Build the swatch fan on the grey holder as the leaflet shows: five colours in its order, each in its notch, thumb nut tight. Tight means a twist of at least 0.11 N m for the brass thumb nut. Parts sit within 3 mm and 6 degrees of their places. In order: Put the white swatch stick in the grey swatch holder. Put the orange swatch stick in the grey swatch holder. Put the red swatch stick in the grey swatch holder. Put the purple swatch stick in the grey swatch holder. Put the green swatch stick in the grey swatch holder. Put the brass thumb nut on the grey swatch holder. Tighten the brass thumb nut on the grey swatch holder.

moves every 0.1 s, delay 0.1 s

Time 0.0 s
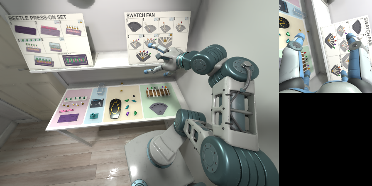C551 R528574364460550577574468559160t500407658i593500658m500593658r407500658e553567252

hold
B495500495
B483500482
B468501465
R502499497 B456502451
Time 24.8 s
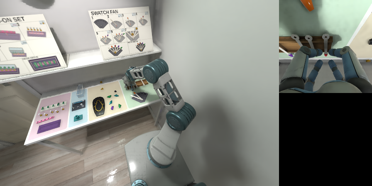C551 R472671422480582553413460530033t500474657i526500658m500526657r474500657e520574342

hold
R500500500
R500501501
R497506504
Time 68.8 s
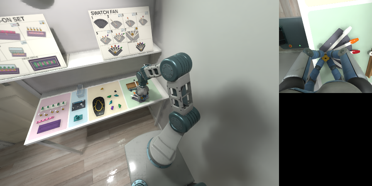C551 R507673374501600500560500580018t500482657i519500657m500519657r482500657e539560330

R500500501500560500500
R500499500501560500500
R500499500501559500500
R500499500500559500500
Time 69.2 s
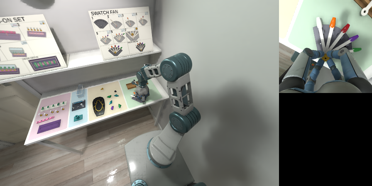C551 R507673374500600500600500506018t500482657i519500657m500519657r482500657e538560330

R500499500500555500500
R500499500500535500500
R500499500500514500500
hold
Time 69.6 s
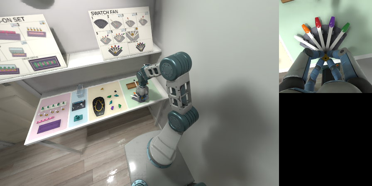C551 R507673374500600500579500439018t500482657i519500657m500519657r482500657e538559331

hold
hold
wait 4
Rt500504498i495500497m500494497r505500497
R500498500500496500500t500501500i499500500m500499500r499500500
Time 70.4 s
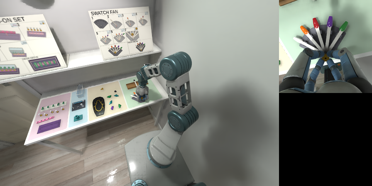C551 R507673374500600500577500437018t500482657i519500657m500519657r482500657e538559331

R500498500500476500500t500498500i502500500m500502500r498500500
R500498500500454500500t500496500i504500500m500504500r496500500e503503498
R500499500500443500500t500495500i504500500m500504500r496500500
R501500500500441500500i503500500
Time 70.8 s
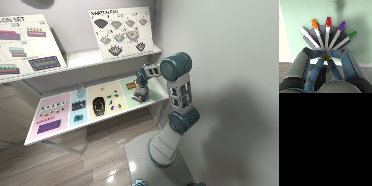C551 R507672375500600500599500487026t500478658i523500657m500523658r478500657e538560330

R500500500500441500500i501500500
R500500500500441500500i501500500r499500500
R500500500500440500500r499500500
R500500500500440500500
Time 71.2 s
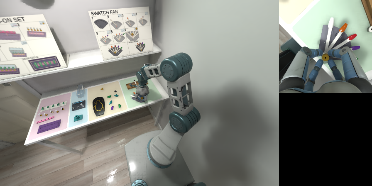C551 R507672375500600500581500559030t500476658i524500657m500524658r476500657e538560330

R500500500500441500500e502504499
R500500500500441500500
R500500500500441500500
R500500500500440500500
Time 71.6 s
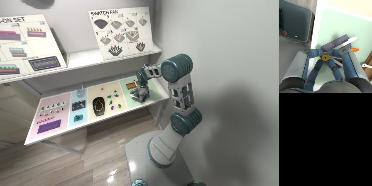C551 R507672375500600500497500600030t500476658i525500657m500524658r475500657e539561330

R500500500500441500500
R500500499500441500500
R500500500500441500500
R500500500500441499500
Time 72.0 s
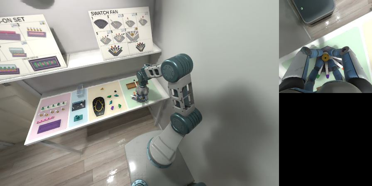C551 R507672374500600500429500570030t500476658i525500657m500524658r475500657e539560329

R500500500500441499500e501503498
R499500500500440500500
R500500500500440500500
R500500500500441500500
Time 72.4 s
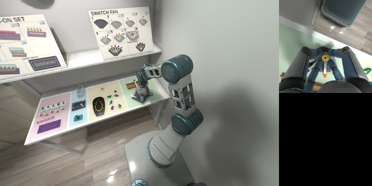C551 R507672375500600500400500491030t500476658i525500657m500524658r475500657e539561329

R500500500500441500500
R500500500500441500500
R500500500500440500500
R500500500500440500500e502503498
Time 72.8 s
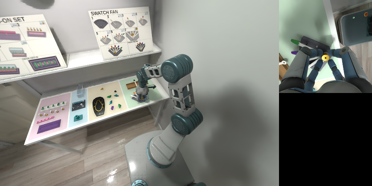C551 R507672375500600500443500418030t500476658i525500657m500524658r475500657e539561330

R500500500500441500500
R500500500501445500500t500506499i496500500m500494499r505500500
R500500500500465500500
R500500499500487500500t500506500i496500500m500495500
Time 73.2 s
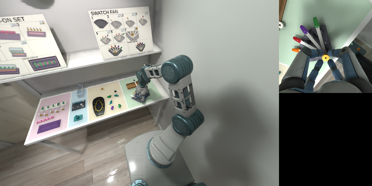C551 R507672374500600500520500402024t500479658i523500657m500522657r477500657e540562329

Rt500505500i496500500m500496500r505500500
R500500500500505500500t500499500i496500500m500501500r505500500
R500500500500525500500t500499499i501500500r502500500
R500500500500546500500t500505498i496500498m500494498r504500498
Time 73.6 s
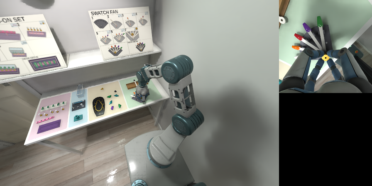C551 R507672374500600500510500401022t500480658i520500658m500521658r481500658e540561329

R500500500500557500500t500509496i491500495m500489495r508500495
R501500500500559500500t500511496i487500494m500486494r512500494
R500500500500559500500r511500494e501500499
R500500500500560500500
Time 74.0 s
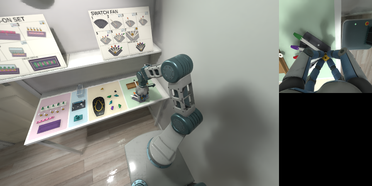C551 R507672374500600500433500426017t500482658i519500657m500518657r482500657e539561329

R500499499500560500500i489500495
R500500500500559500500
R500500499500559500500
R500499499499559500500e501501500
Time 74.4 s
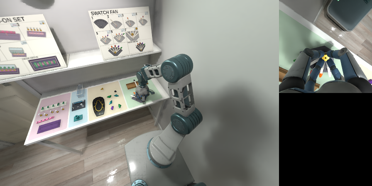C551 R507672375500600501400500504017t500482658i519500657m500518657r482500657e539560329

R500500500499559500500
R499499500500559500500
R499499499500559500500
R499499500500559500500
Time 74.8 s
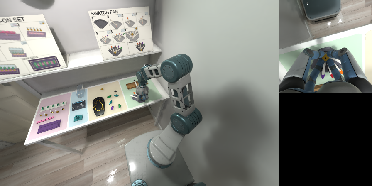C551 R507672374500600500438500579017t500482658i519500657m500518657r482500657e539560330

R499500500500560500500e501500499
R499500500500560500500
R499499500501559500500
R499500500500559500500
